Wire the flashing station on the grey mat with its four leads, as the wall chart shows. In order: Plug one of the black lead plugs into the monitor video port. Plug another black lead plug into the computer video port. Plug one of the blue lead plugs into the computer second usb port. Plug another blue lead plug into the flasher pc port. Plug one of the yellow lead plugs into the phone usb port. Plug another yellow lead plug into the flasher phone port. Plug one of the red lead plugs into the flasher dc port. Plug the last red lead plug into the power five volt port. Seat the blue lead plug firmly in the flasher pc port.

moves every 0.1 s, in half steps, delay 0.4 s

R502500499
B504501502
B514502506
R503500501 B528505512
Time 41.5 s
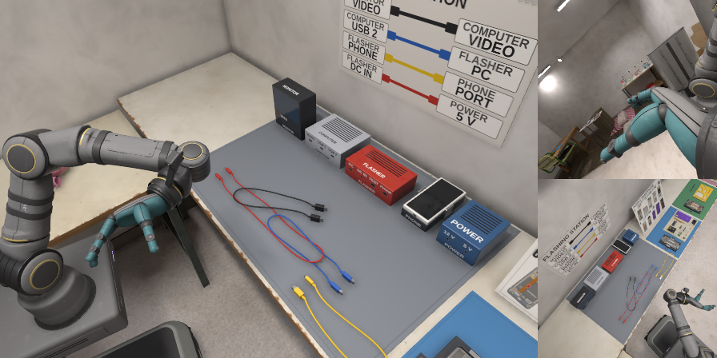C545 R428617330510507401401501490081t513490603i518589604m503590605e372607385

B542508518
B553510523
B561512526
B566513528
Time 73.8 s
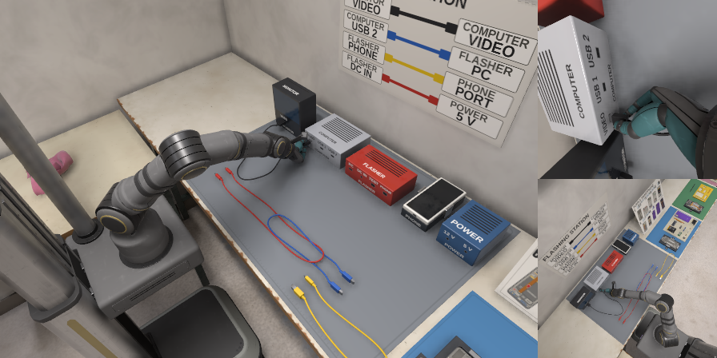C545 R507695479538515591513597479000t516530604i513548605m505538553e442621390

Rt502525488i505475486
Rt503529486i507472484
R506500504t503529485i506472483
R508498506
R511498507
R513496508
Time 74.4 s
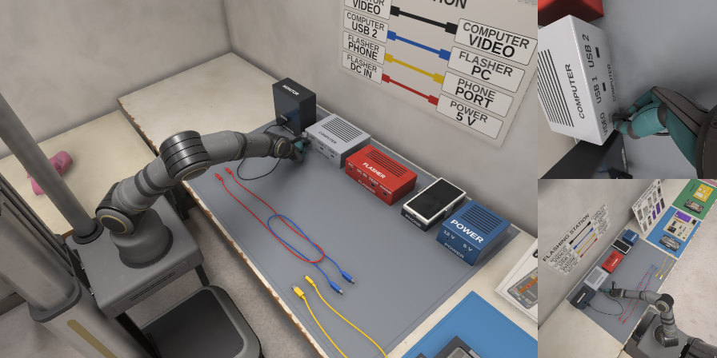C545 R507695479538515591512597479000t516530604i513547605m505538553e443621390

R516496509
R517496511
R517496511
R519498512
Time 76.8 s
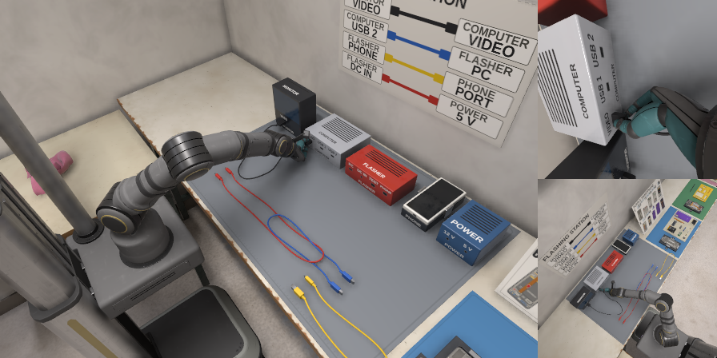C545 R508694480538515591512597479000t518531604i513548605m505538553e443621390

Rt498491500i500508500m500499504
Rt496491501i499509500
Ri500505500m500499506
Rt497497500m500500505
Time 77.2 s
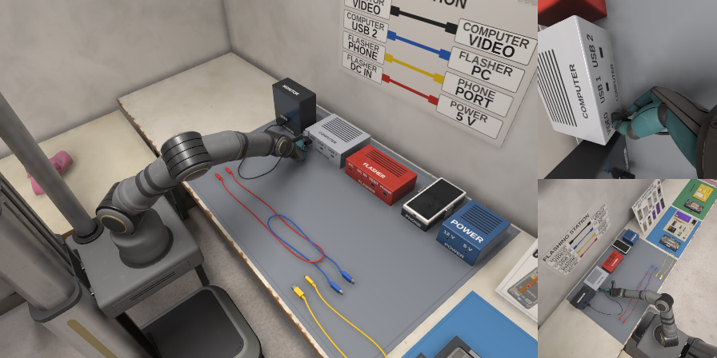C545 R508694479538515591512597480003t518529604i513551605m505538553e443621390

Rt498499500m500500505
Rm500501503
R495488487499502498500m500500503
R487470462497504499500m500500502
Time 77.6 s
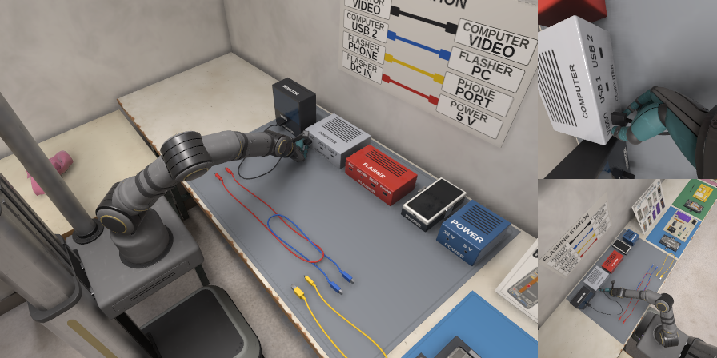C545 R508694479538515591512597479014t515521604i513559605m505536558e443621390

R477452430485514495500m500500501
R471444400466532489500
R475442375450548484500
R485440357438560482500e344400579
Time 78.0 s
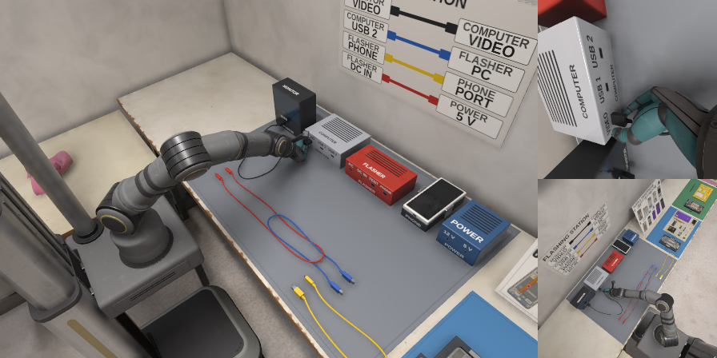C545 R508693479538515591512597479015t513520604i513559605m505536562e443621390

R498438339436566482500
R508442327434570488500
R516454320433570492500
R522466318433568496500
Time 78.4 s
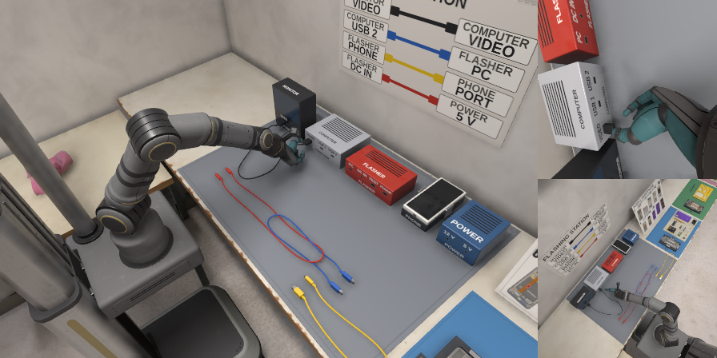C545 R504687464552527581513591461015t513520604i513559605m505536563e429608393

R526478319432566501500
R531488319432566507500
R533498320430566512500
R539508323430568519500
